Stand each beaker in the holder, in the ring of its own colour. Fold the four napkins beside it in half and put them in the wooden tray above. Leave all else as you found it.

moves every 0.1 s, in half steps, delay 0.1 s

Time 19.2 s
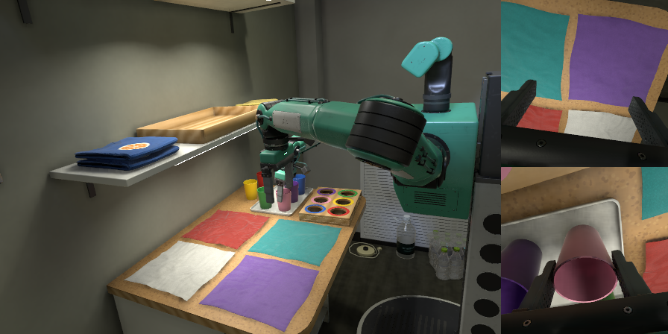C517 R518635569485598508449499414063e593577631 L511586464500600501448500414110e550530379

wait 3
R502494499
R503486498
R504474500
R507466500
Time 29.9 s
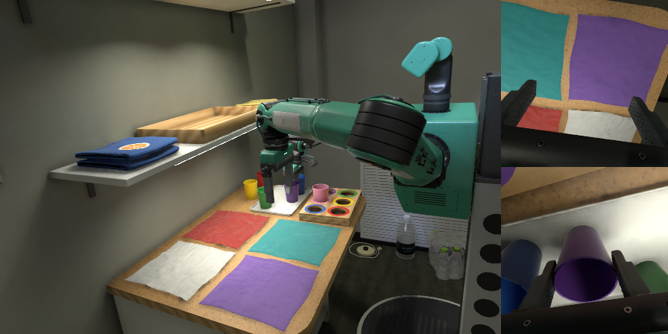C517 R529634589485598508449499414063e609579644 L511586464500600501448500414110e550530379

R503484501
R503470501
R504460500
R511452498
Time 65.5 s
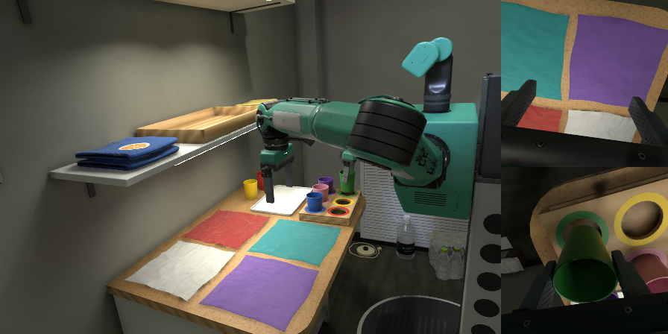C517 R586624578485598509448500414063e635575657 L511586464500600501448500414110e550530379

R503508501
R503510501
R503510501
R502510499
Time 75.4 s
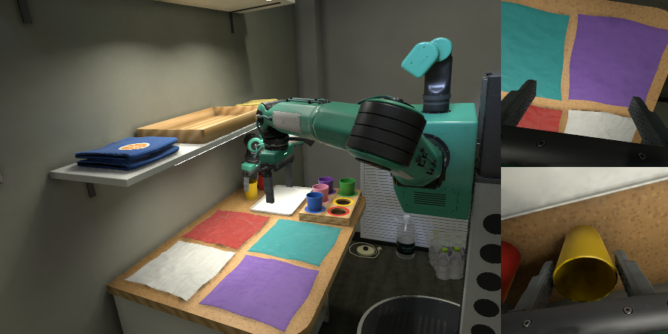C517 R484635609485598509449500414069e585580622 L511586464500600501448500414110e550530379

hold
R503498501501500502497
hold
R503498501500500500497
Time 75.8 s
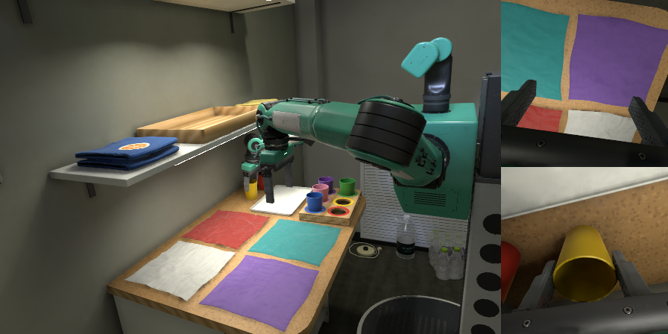C517 R484635610484598509449500414064e585580622 L511586464500600501448500414110e550530379

hold
hold
R504498500498500501497
hold
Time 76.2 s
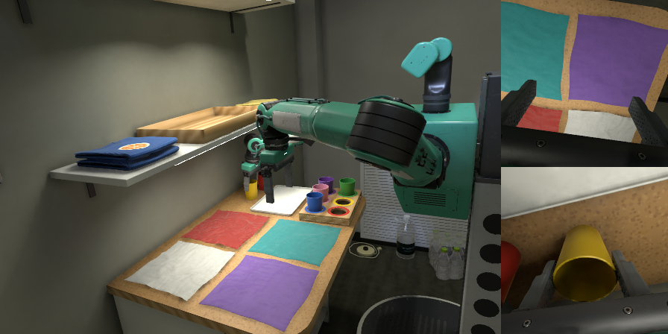C517 R484635609485598509449500414063e585580622 L511586464500600501448500414110e550530379

R503498501
hold
hold
R502492499
R502486499
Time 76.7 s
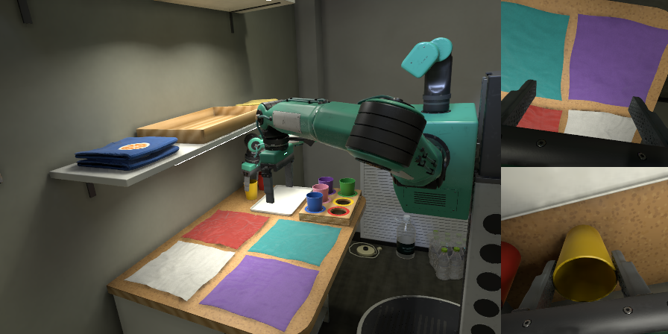C517 R484635609485598508449499414063e585579622 L511586464500600501448500414110e550530379

R504478500502500499500
R510472497
R522470489
R535472484
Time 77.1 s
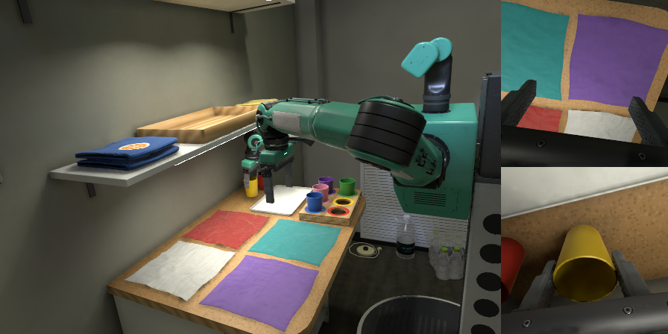C517 R486630608485598509449500414063e586577623 L511586464500600501448500414110e550530379

R549480477
R560488469
R567494464
R571494462
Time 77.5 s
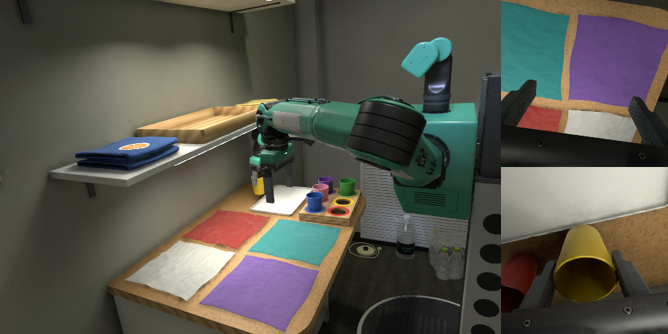C517 R497627602485598509449500414063e593576632 L511586464500600501448500414110e550530379

R571496462
R571496462
R571498462
R571496462
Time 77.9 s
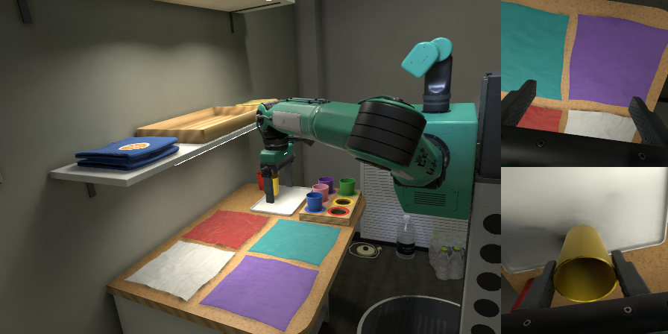C517 R512627594485598509449500414063e600576638 L511586464500600501448500414110e550530379

R571496462
R567494464
R561486466
R554474470
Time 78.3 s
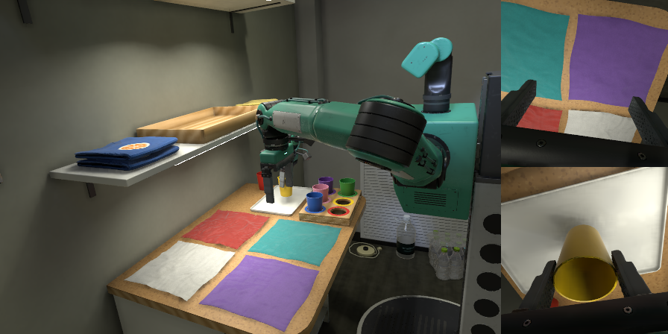C517 R526625586485598509449500414063e605576642 L511586464500600501448500414110e550530379

R546458475
R538444482
R530436484
R528436485
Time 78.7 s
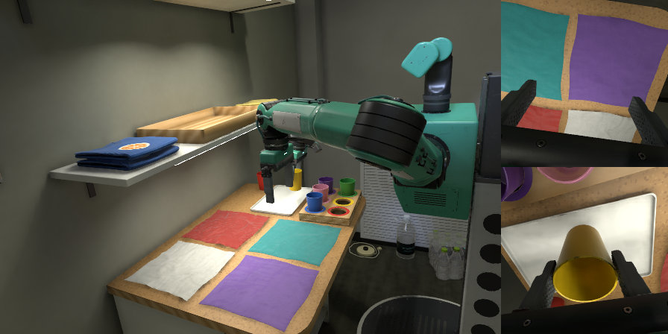C517 R534613581485598509449500414063e607571643 L511586464500600501448500414110e550530379

R534444482
R542454480
R552470474
R560484469
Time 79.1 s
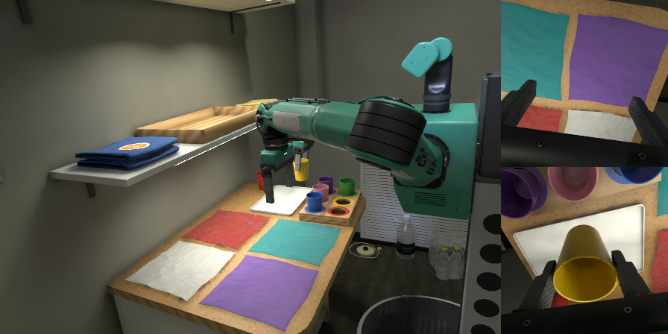C517 R542605577485598509449500414063e608566644 L511586464500600501448500414110e550530379

R566494465
R569496463
R571498462
R569500463502500499500
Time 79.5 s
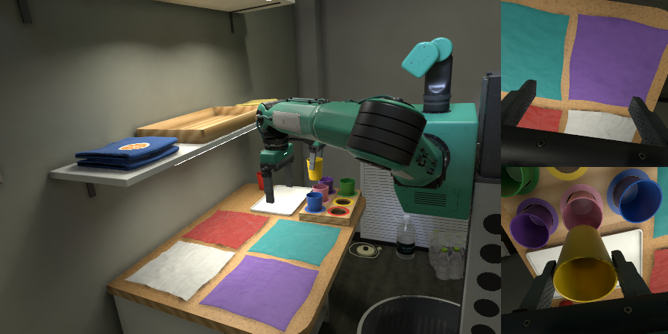C517 R556604569485598509449500414063e610565645 L511586464500600501448500414110e550530379

R569500463
R569500463e498476497
R562504467e501458495
R555510472e499468494
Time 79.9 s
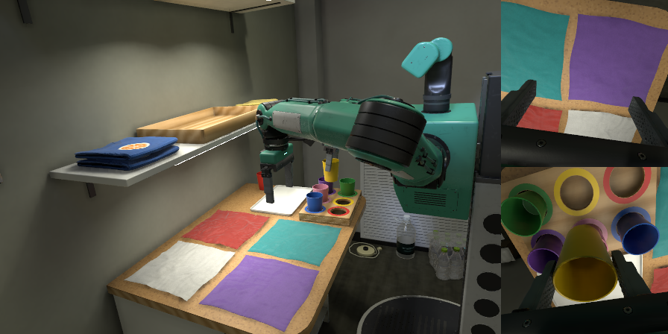C517 R570605561485598510449501414063e609559644 L511586464500600501448500414110e550530379

R540518478
R527528486
R516536492
R511540496
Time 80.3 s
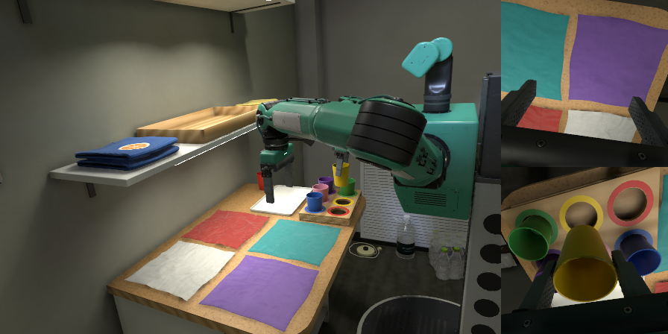C517 R576611558485598510449501414063e607561643 L511586464500600501448500414110e550530379

R506542499
R503542501
R503538501
R503532501
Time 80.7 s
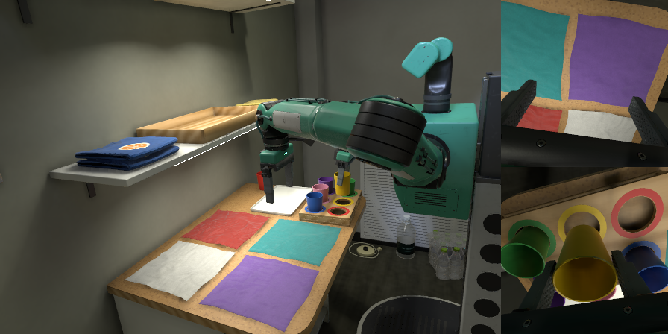C517 R576621558485598510449501414063e607567643 L511586464500600501448500414110e550530379

R503524501
R503514501
hold
R502500499
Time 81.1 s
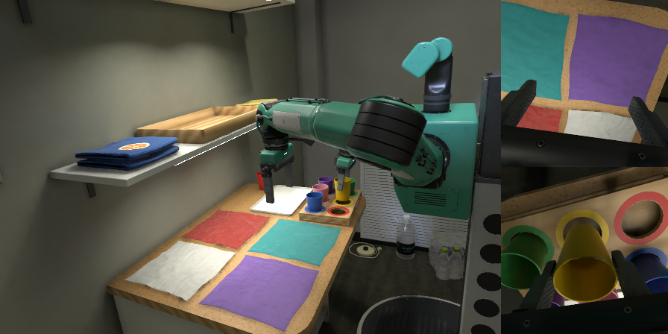C517 R576624558485598510449501414063e607569643 L511586464500600501448500414110e550530379

hold
hold
hold
R503502501
R503506501
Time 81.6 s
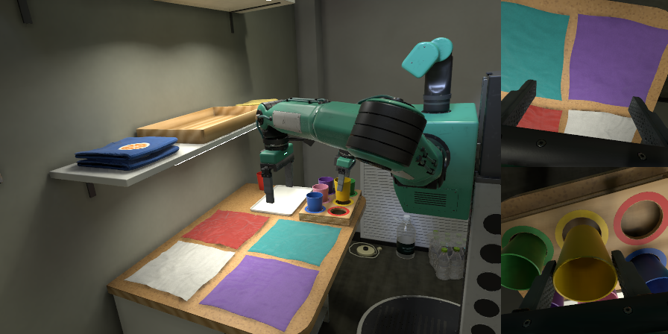C517 R576624557485598510449501414063e606569643 L511586464500600501448500414110e550530379

R503510501
R503510501
R503510501
R504510502
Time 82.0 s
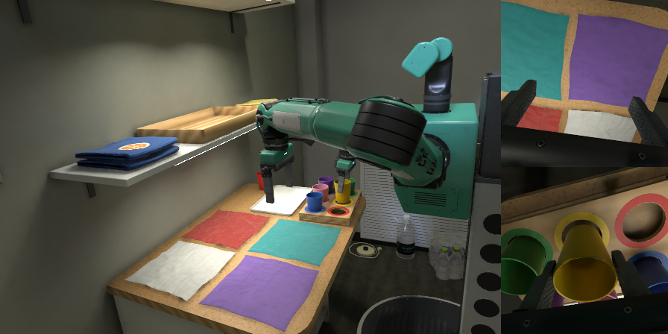C517 R576626558485598510449501414063e606571643 L511586464500600501448500414110e550530379

R504510502498500501500
R503510501
R503510501
R502510499
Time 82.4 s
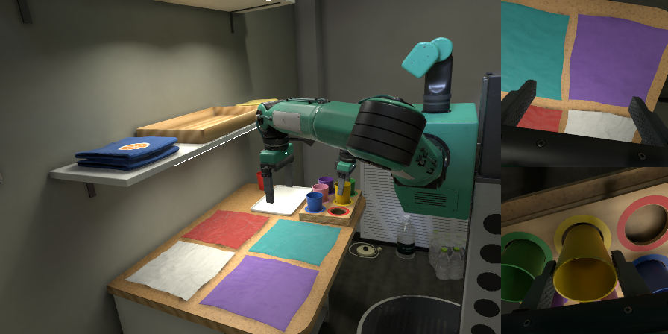C517 R576629558485598509449500414063e607573643 L511586464500600501448500414110e550530379

R502510499
R501510502
R501510502
R503510501
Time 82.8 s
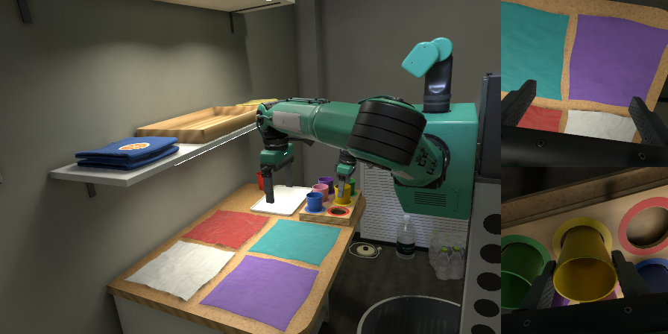C517 R576631558485598509449500414063e607575643 L511586464500600501448500414110e550530379

R504510500
R503510501
R503510501
R503498501
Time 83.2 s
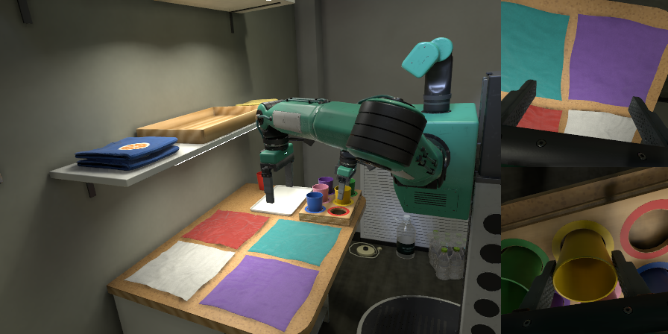C517 R576633558485598509449500414064e607576643 L511586464500600501448500414110e550530379

hold
hold
hold
hold
hold
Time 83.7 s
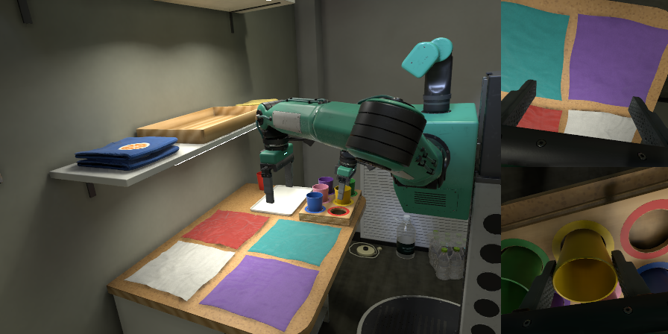C517 R576633558485598509449500414063e607576643 L511586464500600501448500414110e550530379

R500498500500500500511
hold
hold
R503500501
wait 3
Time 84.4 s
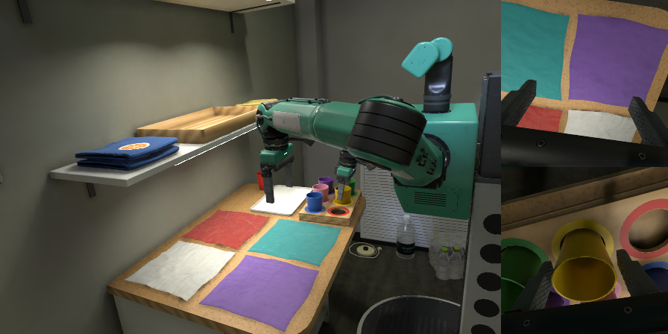C517 R576633558485598509449500414074e607576643 L511586464500600501448500414110e550530379

R503492501
R503486501
R503476501
R503468501
R501458502500502500500
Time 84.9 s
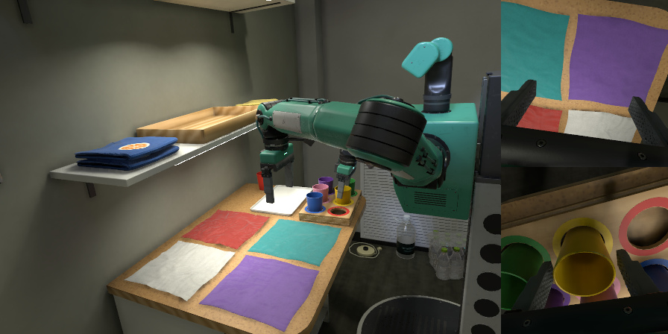C517 R576629558485598509449500414074e607573643 L511586464500600501448500414110e550530379

R501454502
R496456509
R489462516500500500505
R476474531
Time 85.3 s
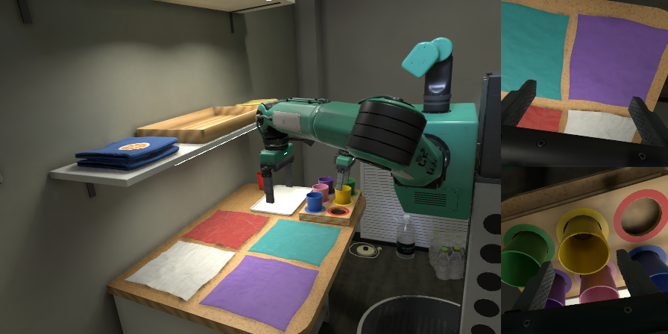C517 R575620559485598509448500415074e609567644 L511586464500600501448500414110e550530379

R466484544498500501505
R459492557
R457498561500500500505
R453500561
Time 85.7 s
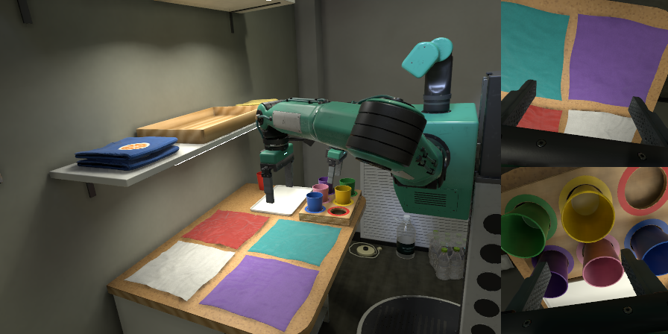C517 R567617569485599508448499415089e617568649 L511586464500600501448500414110e550530379

R451500562501500502504
R451500562
R452500564501500502503e523498512
R454508560500500500500
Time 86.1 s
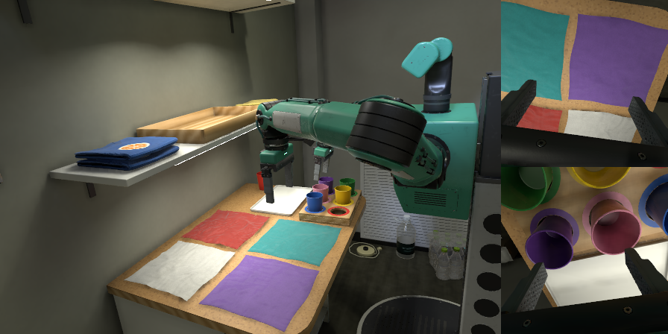C517 R556618582485599509448500414096e622569652 L511586464500600501448500414110e550530379

R457516556
R459526552
R462534549
R463540548
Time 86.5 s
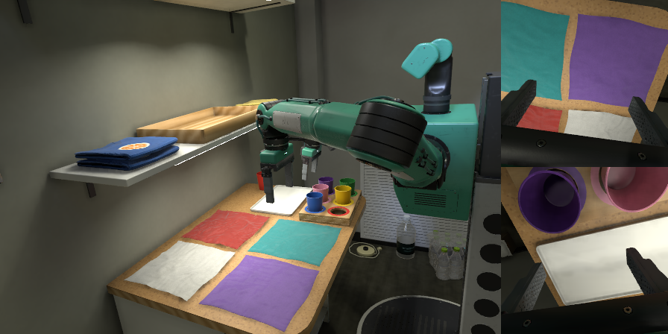C517 R547622594486599508448500414096e624572653 L511586464500600501448500414110e550531379

R463540548
R462536549
R460526550
R457518553
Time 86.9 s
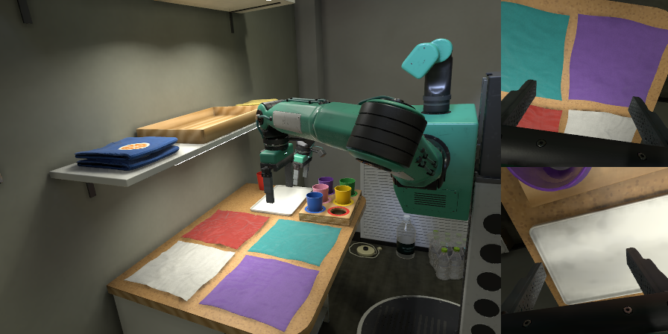C517 R538631605486599508448500414096e623576653 L511586464500600501448500414110e550531379

R455510557
R455506557
R454504556
R454502548
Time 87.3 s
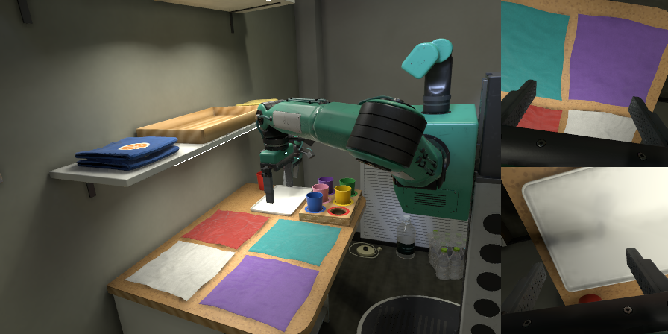C517 R527633618486599508448500414096e621577651 L511586464500600501448500414110e550531379

R456502543
R458502535
R457500530
R460500526
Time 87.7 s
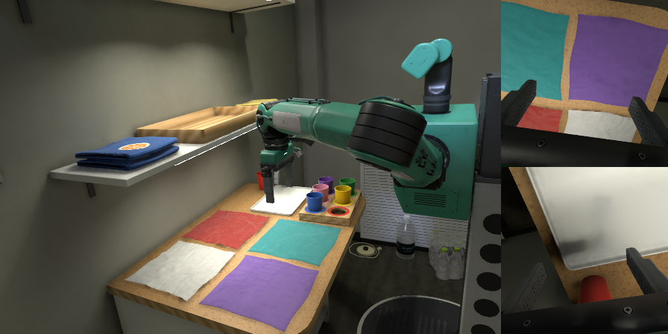C517 R518634625486599508448500414096e615578648 L511586464500600501448500414110e550531379

R462500525
R465500523
R470500520
R480500514
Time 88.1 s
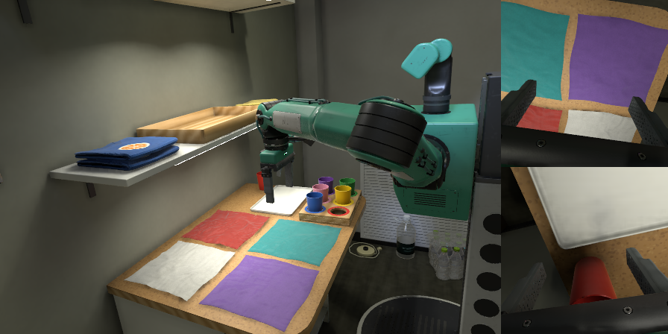C517 R510634630486599509448500414096e610578645 L511586464500600501448500414110e550531379

R488500507
R496498505
hold
hold
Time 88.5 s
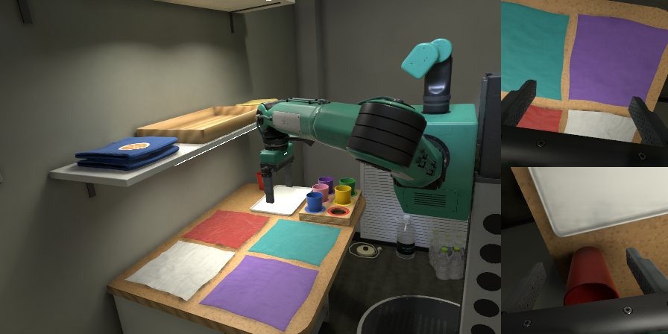C517 R507635632485599509448500414096e608578644 L511586464500600501448500414110e550531379

hold
R497498502
R493500504500500500497
R486500508
R479500512
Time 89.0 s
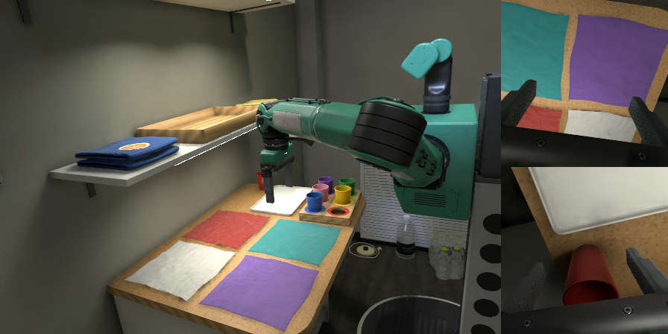C517 R506635633486599509448500414093e606578643 L511586464500600501448500414110e550531379

R476498514499500503497
R478500513
R484500512500498500496
R491498508
